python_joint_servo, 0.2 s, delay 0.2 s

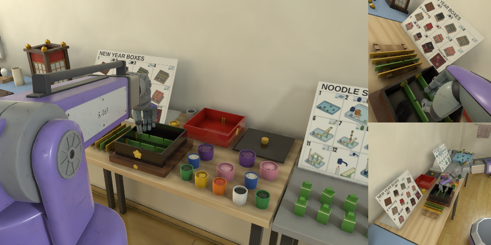R joints -20 78 83 6 -43 -8, 655 247 108, -4 1 -100, 91 42 -4, 15, tips 15 33 121, 21 62 123, 5 62 123, -12 62 119, -28 64 108. Torso joints 691. Base. Camera -119 -336 619, 79 42 -45, 47 -88 0
arm.servo_j([-0.341, 1.359, 0.083, 0.107, -0.755, -0.143])
arm.gripper.move(0.015)
arm.move_thumb(0.015, 0.033, 0.121)
arm.move_index(0.021, 0.062, 0.123)
arm.move_middle(0.005, 0.062, 0.123)
arm.move_ring(-0.012, 0.062, 0.119)
arm.move_little(-0.028, 0.064, 0.108)
torso.move(0.691)
base.move(0.000, 0.000, 0.000)

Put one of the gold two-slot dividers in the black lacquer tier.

arm.servo_j([-0.367, 1.385, 0.116, 0.316, -0.825, -0.511])
